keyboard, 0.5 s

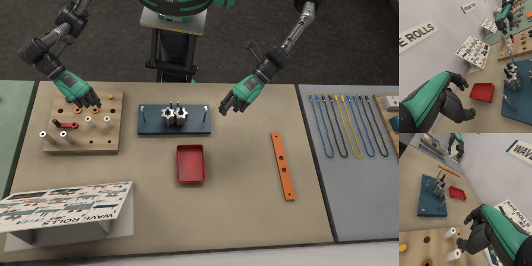R -311 745 430, 16 98 -10, 82 -19 -53, 23, tips 15 20 124, 15 73 126, 6 43 74, -10 40 66, -22 39 60. L 169 692 404, -24 94 -23, 69 33 64, 53, tips 15 -13 124, 24 -81 126, 7 -80 126, -10 -40 66, -22 -39 60. Base. Camera 924, 9 91 40, 100 -9 0

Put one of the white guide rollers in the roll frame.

R> d23 f34 s17 i3 e1 j4 L> d98 f4 w35 k5 e8 j7
